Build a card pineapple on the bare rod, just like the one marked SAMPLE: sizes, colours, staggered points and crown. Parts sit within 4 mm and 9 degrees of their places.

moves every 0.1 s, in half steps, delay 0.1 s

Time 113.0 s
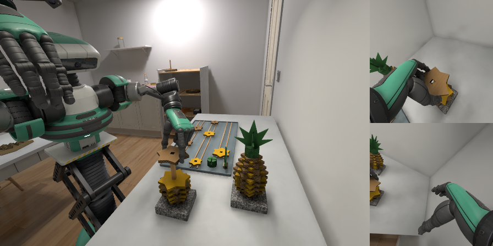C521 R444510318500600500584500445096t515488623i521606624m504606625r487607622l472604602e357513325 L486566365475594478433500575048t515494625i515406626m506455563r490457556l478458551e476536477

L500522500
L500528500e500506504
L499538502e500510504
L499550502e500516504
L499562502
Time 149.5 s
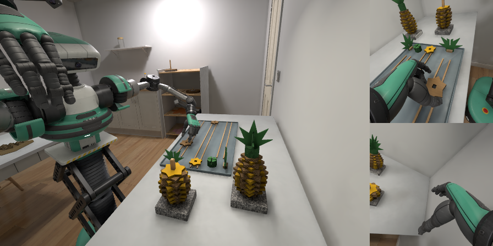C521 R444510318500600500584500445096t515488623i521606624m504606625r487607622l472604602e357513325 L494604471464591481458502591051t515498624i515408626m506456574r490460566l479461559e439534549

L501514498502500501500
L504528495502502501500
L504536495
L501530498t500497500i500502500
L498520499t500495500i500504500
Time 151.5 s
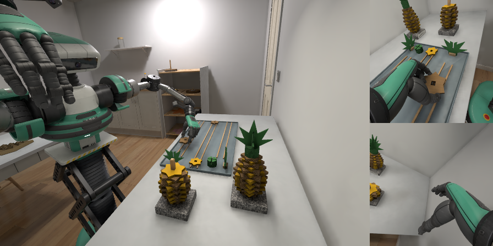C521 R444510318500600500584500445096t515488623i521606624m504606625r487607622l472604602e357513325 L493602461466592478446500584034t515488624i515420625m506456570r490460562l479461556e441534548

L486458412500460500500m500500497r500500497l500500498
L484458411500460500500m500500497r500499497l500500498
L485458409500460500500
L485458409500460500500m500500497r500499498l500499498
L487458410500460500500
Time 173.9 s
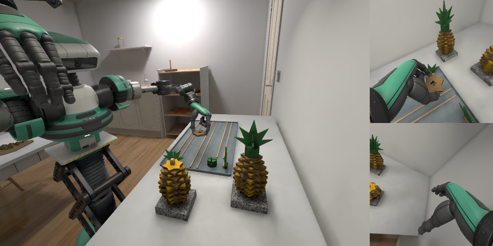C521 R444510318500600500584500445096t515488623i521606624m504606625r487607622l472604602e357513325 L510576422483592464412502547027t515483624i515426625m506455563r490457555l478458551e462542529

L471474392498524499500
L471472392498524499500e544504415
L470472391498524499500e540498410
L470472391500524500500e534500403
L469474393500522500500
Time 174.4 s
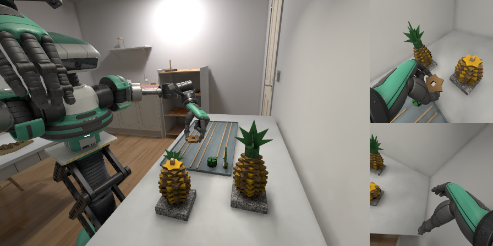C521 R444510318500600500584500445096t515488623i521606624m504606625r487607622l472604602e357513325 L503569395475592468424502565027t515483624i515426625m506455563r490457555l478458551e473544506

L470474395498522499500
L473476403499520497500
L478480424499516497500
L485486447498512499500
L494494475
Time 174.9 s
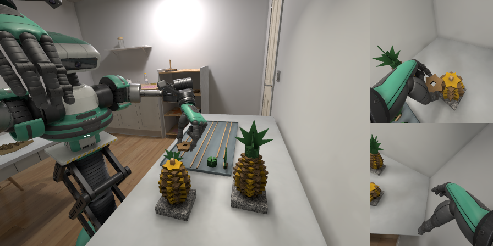C521 R444510318500600500584500445096t515488623i521606624m504606625r487607622l472604602e357513325 L497565373471592473435502576027t515483624i515426625m506455563r490457555l478458551e476544485

L499496493
hold
hold
hold
hold
L489500490503498499500
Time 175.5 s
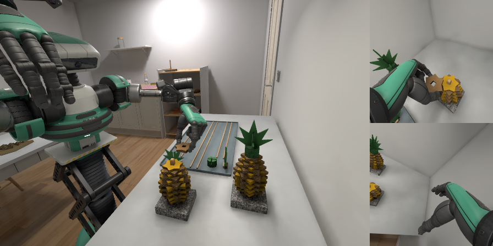C521 R444510318500600500584500445096t515488623i521606624m504606625r487607622l472604602e357513325 L497564372470591472436502577027t515483624i515426625m506455563r490457555l478458551e476544484

L475502482504498500500
L462502469504496502500
L459502465504496502500e499488469
L463502470504496502500t500488498
L473502478504496500500
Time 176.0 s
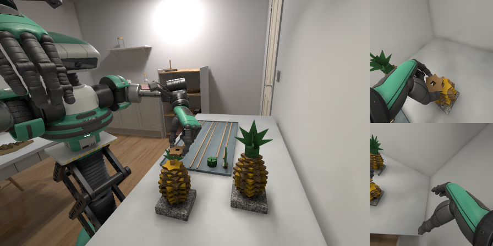C521 R444510318500600500584500445096t515488623i521606624m504606625r487607622l472604602e357513325 L490565366470592474434500575027t515483624i515426625m506455563r490457555l478458551e476542478

L485508489502498501500
L495514497
L501520503
L499522502
L500522500
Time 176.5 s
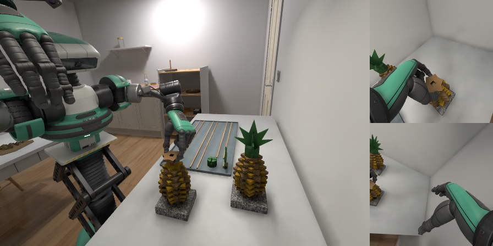C521 R444510318500600500584500445096t515488623i521606624m504606625r487607622l472604602e357513325 L487568364470592475433498574027t515482624i515426625m506455563r490457555l478458551e476543477

L500522500t500491499i501509499
L500516500t500497500i500503500
L500508500t500501500i500499500
Lt500502500
Lt500502500i500498500
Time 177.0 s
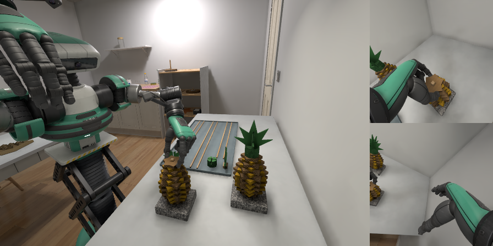C521 R444510318500600500584500445096t515488623i521606624m504606625r487607622l472604602e357513325 L487572364470592475433498574029t515484624i515424625m506455563r490457555l478458551e476545477

Lt500502500i500498500
Lt500505500i500494500m500501502r500501501l500501501
Lt500509500i500490500m500501505r500501502
Lm500500506r500501505l501502505
Lm500500506r500501504l501501504
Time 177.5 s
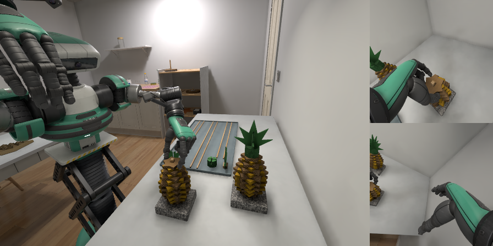C521 R444510318500600500584500445096t515488623i521606624m504606625r487607622l472604602e357513325 L487572364470592475433498574040t514491624i515416625m506456566r490458557l478459552e476545477

L497498501m500500506r500502506l501502504
Lm500501505r500500504l500501504
L499498502l500500504
Lr500500502
Lm500500501r500500502
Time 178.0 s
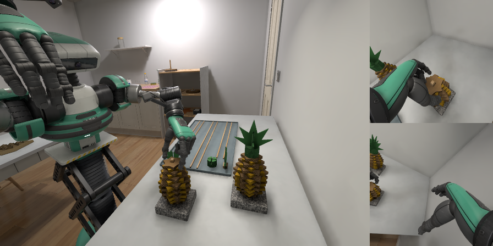C521 R444510318500600500584500445096t515488623i521606624m504606625r487607622l472604602e357513325 L487572364470592475433498574044t515494624i515413625m506456574r490459564l478461559e476545478

hold
L500492500t500495500i500506500r500501501
L501480503r500501501
L509474509500498500500t500495500
L523484522500494500500i501502500
L540498543500488500500t501494500i501507500m500500498r500500499l500500499
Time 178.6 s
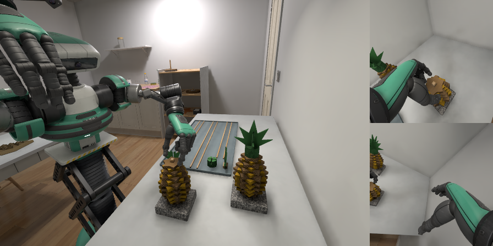C521 R444510318500600500584500445096t515488623i521606624m504606625r487607622l472604602e357513325 L488568365470592475432498573037t515489624i515419625m506456574r490460566l479461560e476544479

L554512563500482500500t500501500i500501500m499500500r499500500l501500500e502500561
L561524577500480500500t501500500i500499500m500500501
L560536583500478500500t500501500m500500501r500500501l500500501
L555546585500478500500i500498500
L550550586497478501500
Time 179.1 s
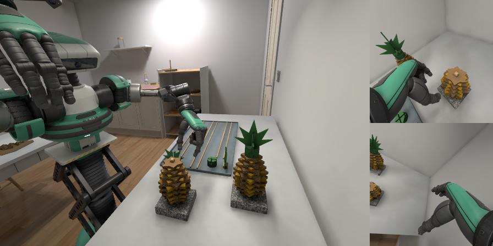C521 R444510318500600500584500445096t515488623i521606624m504606625r487607622l472604602e357513325 L502574382475592470421499562035t515488624i515420625m506456574r490460566l479461560e475546496

L548552586497478501500
L548552586500478500500
L549552585500478500500e478502565
L550550586500478500500
L548552582500480500500
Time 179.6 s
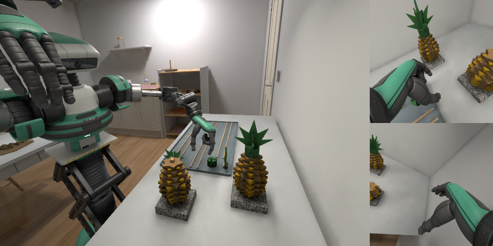C521 R444510318500600500584500445096t515488623i521606624m504606625r487607622l472604602e357513325 L514587404481592465411499545035t515488624i515419625m506456574r490460566l478461560e470548513

L543554578500480500500
L534552560500482500500
L522544539500486500500
L509532518500492500500
L504516506
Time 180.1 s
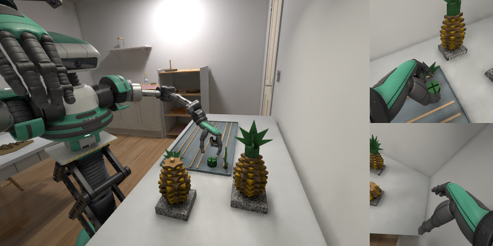C521 R444510318500600500584500445096t515488623i521606624m504606625r487607622l472604602e357513325 L523599419487592462405499532035t515488624i515419625m506456574r490460566l478461560e466550520

hold
hold
hold
L503514499
L506530496
L504540497500498500500
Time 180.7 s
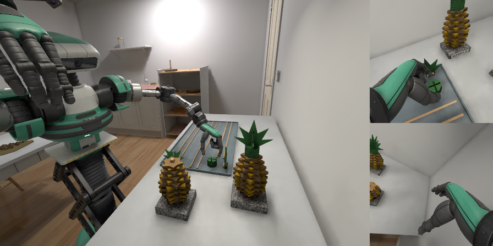C521 R444510318500600500584500445096t515488623i521606624m504606625r487607622l472604602e357513325 L523602419487592462405500531035t515488624i515419625m506456574r490460566l478461560e466551520

L501536498t500497500i500503500
L500522500t500495500i500505500
L500510500t500495500i500505500
L500502500t500496500i500505500
Lt500496500i500505500
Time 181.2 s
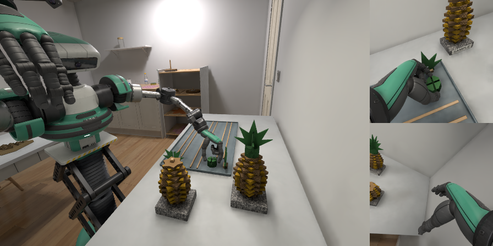C521 R444510318500600500584500445096t515488623i521606624m504606625r487607622l472604602e357513325 L524608419487592462405500531028t515483624i515424625m506456574r490460566l478461560e466553519

hold
Lt500496500i500505500
Lt499500500i500505500
Lt500498500i500503500r500500499l501500499
L500498500t500493499i500506499m500500498r500500497l501500498
L500494500t501489498i501508498m500500497l501500497
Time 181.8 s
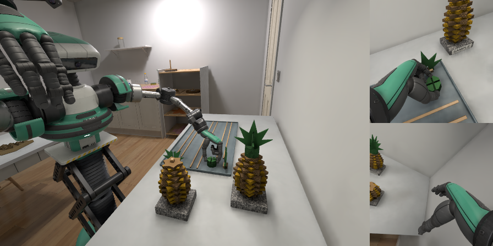C521 R444510318500600500584500445096t515488623i521606624m504606625r487607622l472604602e357513325 L524608419488592462405500530024t515481625i515429626m506456574r490460566l479461560e466553519

L496480498m500500497r500500497
L493462492t501488498i501511498m500500497r500500497l501500497
L481446475m500500497r500500497e507482494
L465438457i501512498m500500497r500500497l500500498
L454430443m500500497r500500497l500500498
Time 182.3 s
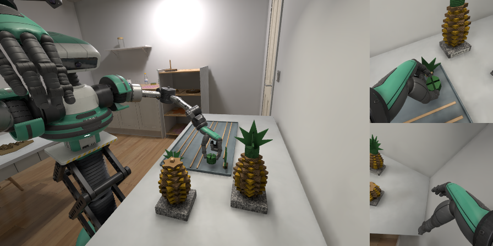C521 R444510318500600500584500445096t515488623i521606624m504606625r487607622l472604602e357513325 L522600415488592462405500530021t515479624i515429625m506456569r490460561l479461555e468550518

L450428437t501488498m500500497l500500498
L449424434m500500497r500499497l500499498
L448426436
L450426437m500500497l500499498
L448426436e521480441
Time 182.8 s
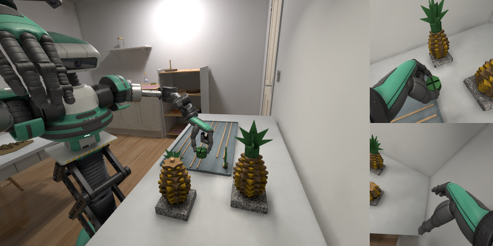C521 R444510318500600500584500445096t515488623i521606624m504606625r487607622l472604602e357513325 L509582400488591462405500530021t515479624i515429626m506456565r491460558l479460553e472548507

L449426434i502512497m500499498r499499499l500499499e520474439
L449426434
L450426437
L451430439t500488498r500498499
L457444447
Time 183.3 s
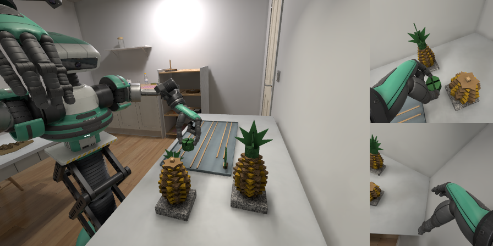C521 R444510318500600500584500445096t515488623i521606624m504606625r487607622l472604602e357513325 L497564383487591462405499530022t515479624i515429625m506455563r490459557l478458551e476542490

L466462455501500498500
L475490468
L483512479
L491516491
hold
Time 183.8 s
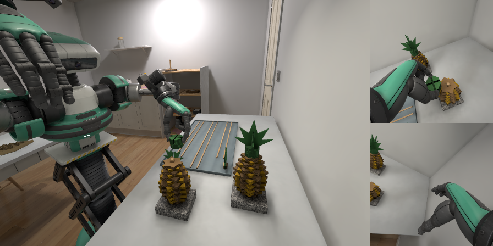C521 R444510318500600500584500445096t515488623i521606624m504606625r487607622l472604602e357513325 L490559374488592462405500530022t515479624i515430625m506455563r490457556l478458551e476541482

hold
L500500500
hold
L499500493
L495500482
L490500469502498501500e498492471
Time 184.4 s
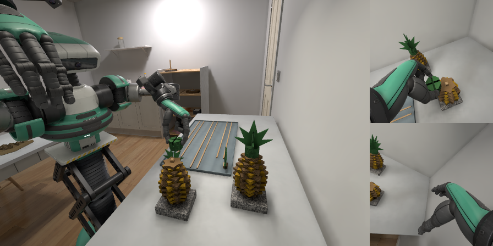C521 R444510318500600500584500445096t515488623i521606624m504606625r487607622l472604602e357513325 L490560373488592462405500530022t515479624i515430625m506455563r490457556l478458551e476541481

L487502461e496490461
L486502458501496503500t502488498
L489500466
L494504480
L497510492
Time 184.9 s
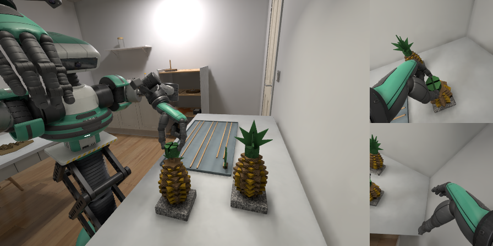C521 R444510318500600500584500445096t515488623i521606624m504606625r487607622l472604602e357513325 L487560365487592463404498528022t515479624i515430625m506455563r490457556l478458551e475539472

L500518500
L499522502
L499518502
L500510500
L500504500t500494499i500506499
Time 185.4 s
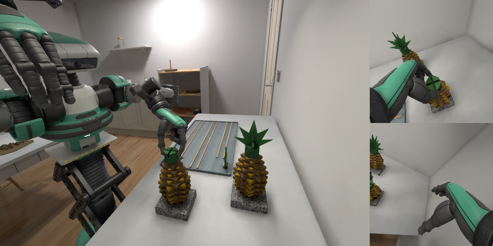C521 R444510318500600500584500445096t515488623i521606624m504606625r487607622l472604602e357513325 L487565364487592462404498528022t516479624i515430625m506455563r490457556l478458551e475542472

L500504500t500501500i499500500
L499502502i500499500
L499502502t500502500i501499500
Lt500502500i501498500
Lt500503500i500497500
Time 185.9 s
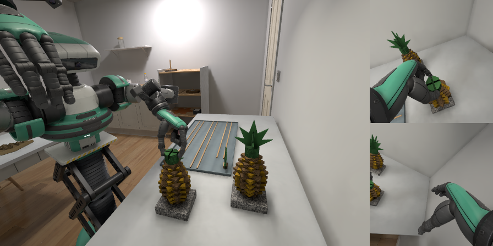C521 R444510318500600500584500445096t515488623i521606624m504606625r487607622l472604602e357513325 L487566364487592462404498528025t515482624i515428625m506455563r490457556l478458551e475542472

Lt500505500i500493500m500501504r500501504l500501502
Lt500504500m500502507l501503503
Li500496500m500502508r500502507l501502505
L500496500m500500506l500501503
L500480500m500499505r500499503l500500502
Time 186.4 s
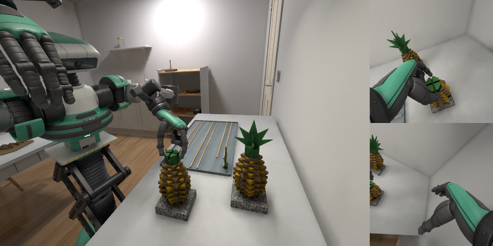C521 R444510318500600500584500445096t515488623i521606624m504606625r487607622l472604602e357513325 L487566364487592462404498528032t515486624i515421625m506458570r490459562l479461555e475542472

L499466502t500496500i500503500r500501504l500500504
L501466507501504498500t500490500i500508500r500501503
L503478517502512496500t500495500i500506500
L505494531503522495500t500495499i500505499m500500499r500500499l501500500
L504506544503530493500t500499500i500502500m500500501r500499500e507502556
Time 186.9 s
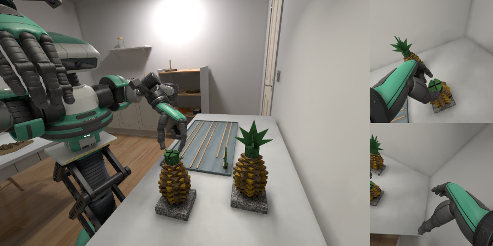C521 R444510318500600500584500445096t515488623i521606624m504606625r487607622l472604602e357513325 L487560366486592464406499533023t515480624i515427625m506457574r490460566l478461560e476540475

L501516554504534491500t500497500i500504500r500500501
L496518556504538491500t500497500m500500501r500500501
L492522556504540491500t500496500i500504500l500500501
L490524555506540492500t500498500i500502500
L491526557506540492500t500494499i500506499m500500498r500500498l500500499
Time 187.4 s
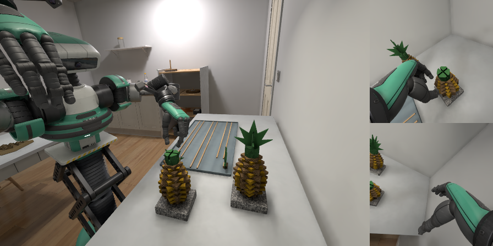C521 R444510318500600500584500445096t515488623i521606624m504606625r487607622l472604602e357513325 L486564380484595472421505561017t515476624i516431625m506457574r490460566l479461560e476543492

L491526557504540491500t499501500i499500500m499500500r500500499l500500499
L491524557504540491500t500497499i500504499m500500499
L491524557504540491500t500501501i500498501m500500501r500500501l500500501
L492524556504540491500t500497500i500503500
L492524556504540491500t500494499i500506499m500500498r500500498l500500498
